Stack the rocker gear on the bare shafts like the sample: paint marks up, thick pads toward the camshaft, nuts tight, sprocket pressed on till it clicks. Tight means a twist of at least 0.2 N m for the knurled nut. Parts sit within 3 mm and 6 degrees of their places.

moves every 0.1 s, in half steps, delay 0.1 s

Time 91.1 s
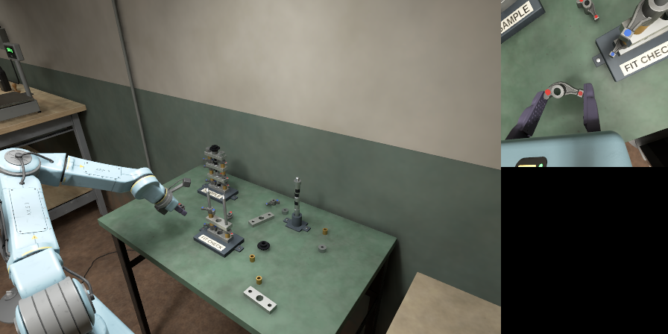C528 R434669486547582534558500419058e345591435

R533432407498484499500e517424459
R550428417498484499500e535430472
R570428431500484500500e554434483
R585428447500484500500e574438493
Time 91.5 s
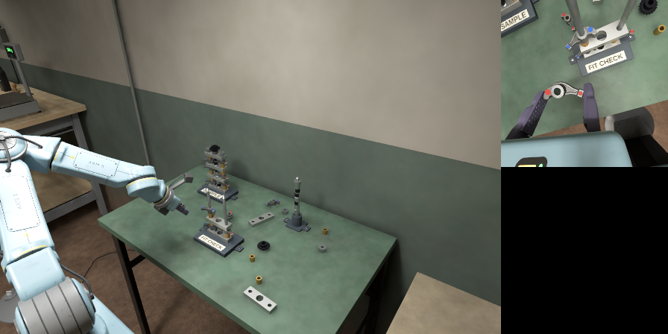C528 R444653468542582539568500427058e352575429

R592432464500484500500e584448500
R600436476500486500500e592456506
R600446485501488498500e592468512
R592462492501492498500
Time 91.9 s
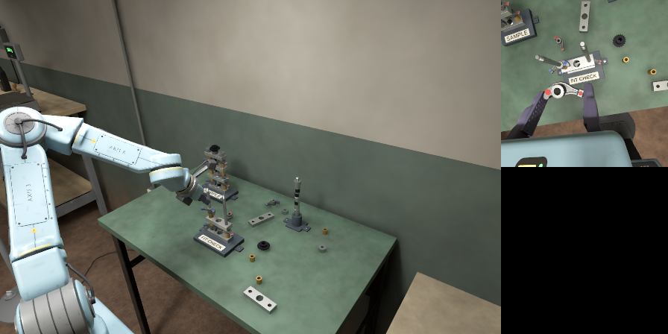C528 R465640462537582544576500435058e371565429

R571484496500496500500
R543504498500498500500
R521512499
R508508502
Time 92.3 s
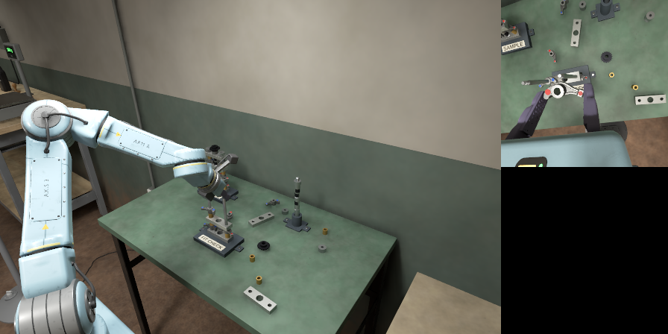C528 R475639461536582544577500436058e382565432

hold
R500500500
hold
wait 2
R501500503
